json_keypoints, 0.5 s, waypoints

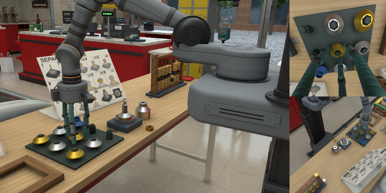R 580 109 835, -1 0 -100, -51 86 0, 58. Base. Camera -34 749 1263, 44 -84 -31, -88 -47 2
{"arm": {"points": [580.9, 108.9, 955.4, 600.1, 75.0, 835.3, 559.8, 142.3, 835.5]}, "base": [0.0, 0.0, 0.000]}

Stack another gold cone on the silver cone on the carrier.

{"arm": {"points": [580.2, 108.3, 975.6, 596.9, 79.5, 855.6, 562.8, 137.2, 855.7]}, "base": [-0.1, -0.5, 0.000]}
